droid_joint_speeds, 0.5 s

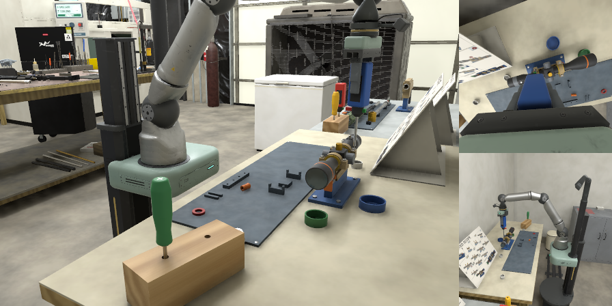R joints 4 29 23 70 -11 83 29, 603 96 260, 0 0 -100, -21 -98 0, 42. Torso joints 470. Base. Camera 785 -859 378, -48 82 -30, 87 50 -2

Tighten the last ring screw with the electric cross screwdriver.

[0.00, 0.00, 0.00, 0.00, 0.00, 0.00, 0.00, 0.99, 0.000, 0.000, 0.000, 0.000]
